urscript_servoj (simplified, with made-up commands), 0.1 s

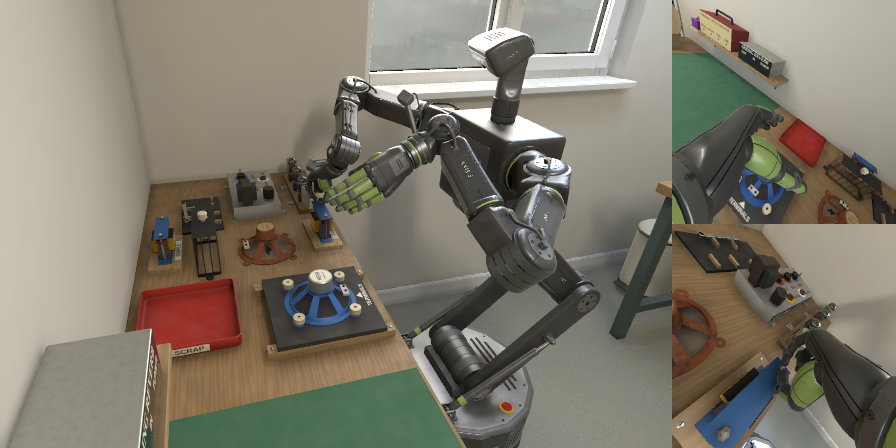R joints 107 35 -113 112 76 -103 143, 454 -214 88, 0 -1 -100, 37 -93 1, 0, tips 17 36 106, 21 57 108, 7 45 63, -10 43 56, -22 42 51. L joints 81 48 -50 131 43 -103 133, 498 173 322, 66 -51 -56, -61 -79 1, 96, tips 15 12 123, 21 -106 124, 4 -106 125, -13 -107 122, -28 -104 102. Torso joints 317. Base. Camera 751 971 698, -25 -84 -49, -96 28 2
right: servoj([1.8725, 0.6039, -1.9765, 1.9580, 1.3267, -1.7920, 2.4878])
right: rq_move(255)
right: set_thumb([0.017, 0.036, 0.106])
right: set_index([0.021, 0.057, 0.108])
right: set_middle([0.007, 0.045, 0.063])
right: set_ring([-0.010, 0.043, 0.056])
right: set_little([-0.022, 0.042, 0.051])
left: servoj([1.4211, 0.8426, -0.8749, 2.2917, 0.7436, -1.7945, 2.3154])
left: rq_move(0)
left: set_thumb([0.015, 0.012, 0.123])
left: set_index([0.021, -0.106, 0.124])
left: set_middle([0.004, -0.106, 0.125])
left: set_ring([-0.013, -0.107, 0.122])
left: set_little([-0.028, -0.104, 0.102])
set_torso([0.317])
set_base([0.000, 0.000, 0.0000])

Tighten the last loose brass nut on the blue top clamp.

right: servoj([1.8697, 0.5991, -1.9758, 1.9527, 1.3268, -1.7877, 2.4874])
right: rq_move(246)
right: set_thumb([0.016, 0.032, 0.106])
right: set_index([0.019, 0.060, 0.108])
left: servoj([1.4203, 0.8431, -0.8750, 2.2907, 0.7433, -1.7931, 2.3148])
